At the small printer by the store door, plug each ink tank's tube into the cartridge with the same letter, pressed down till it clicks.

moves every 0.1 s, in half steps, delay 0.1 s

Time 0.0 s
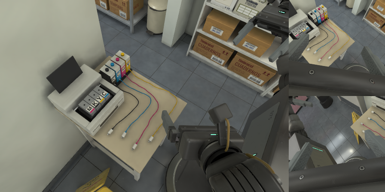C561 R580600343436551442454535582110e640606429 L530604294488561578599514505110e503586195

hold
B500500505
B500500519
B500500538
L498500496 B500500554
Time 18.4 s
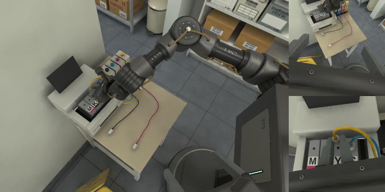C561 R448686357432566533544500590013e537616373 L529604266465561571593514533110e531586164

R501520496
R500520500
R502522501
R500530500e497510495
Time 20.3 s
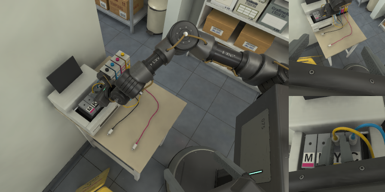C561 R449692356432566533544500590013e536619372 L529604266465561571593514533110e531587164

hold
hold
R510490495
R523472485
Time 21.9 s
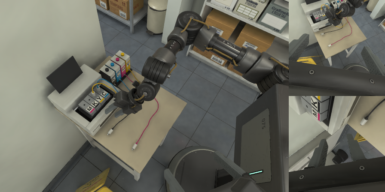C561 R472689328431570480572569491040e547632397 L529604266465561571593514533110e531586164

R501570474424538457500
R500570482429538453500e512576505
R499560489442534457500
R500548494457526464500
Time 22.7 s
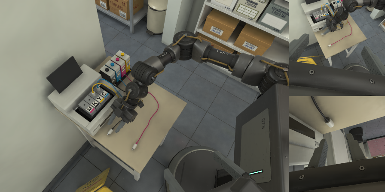C561 R472709322451572450571500430040e550656399 L529604266465561571593514533110e531586164

R494512498500500500500
R485528496500502500500
R481540494
R483542496500504500500
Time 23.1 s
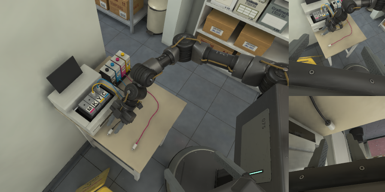C561 R470713321451572451571500430040e549658398 L529604266465561571593514533110e531586164

R487538497
R494534498
R497524500
R500518500
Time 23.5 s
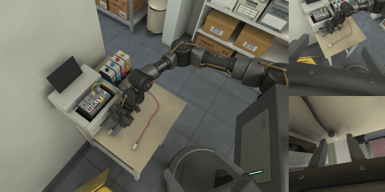C561 R468720320451572451570500429040e549663395 L529604266465561571593514533110e531586164

R500510500
hold
hold
R503500500500500500460
hold
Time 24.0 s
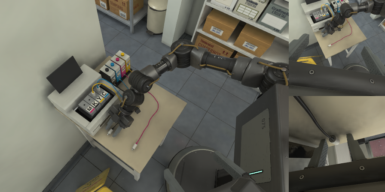C561 R468722320451572451570500429040e549664394 L529604266465561571593514533110e531586164

R500500500
hold
hold
hold
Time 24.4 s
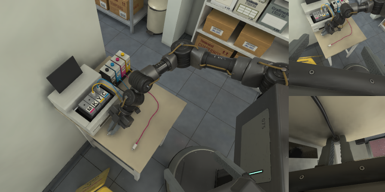C561 R468722320451572451570500429014e549664394 L529604266465561571593514533110e531586164

hold
hold
R503470500505498504500
R506440500512492510500e495458512
R505414504534480528500e491426516
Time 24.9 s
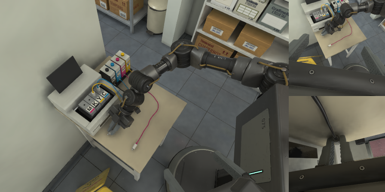C561 R468721320450572452570501429013e549663395 L529604266465561571593514533110e531586164

R504412508555466544500
R498408512571458549500
R494412516579456546500
R489418522584456537500
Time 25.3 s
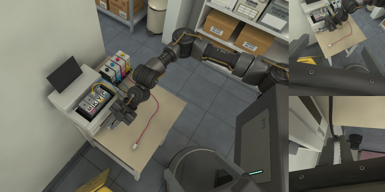C561 R469703322440572464577540451013e547648397 L529604266465561571593514533110e531586164

R484422528588456530500
R476426535590458524500e477388444
R468432541594458516500
R459444549594458506500
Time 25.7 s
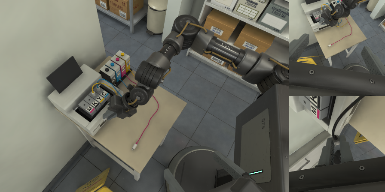C561 R466688327431571487571570509013e543627389 L529604266465561571593514533110e531586164

R452456554593458498500
R445472558593460489500
R441484560589460484500
R440504562581464479500
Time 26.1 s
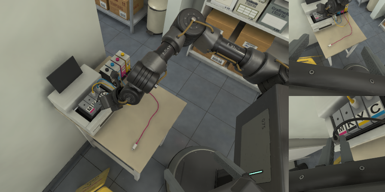C561 R456678337430571513558545568013e539612376 L529604266465561571593514533110e531586164

R445524558565470479500e479506432
R457540548539482485500
R474544533515492494500
R489532519
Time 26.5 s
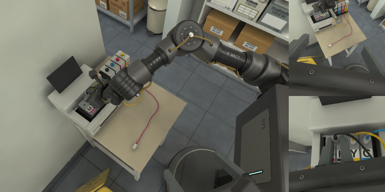C561 R445681348435569531544501590013e536612362 L529604266465561571593514533110e531586164

R498514509500500500500
hold
hold
hold
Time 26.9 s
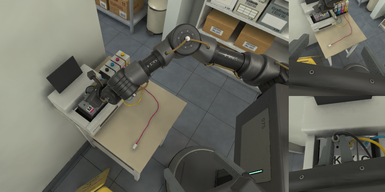C561 R444686351435569531543500590013e535615363 L529604266465561571593514533110e531586164

hold
R502510494
R505520488
R503524490
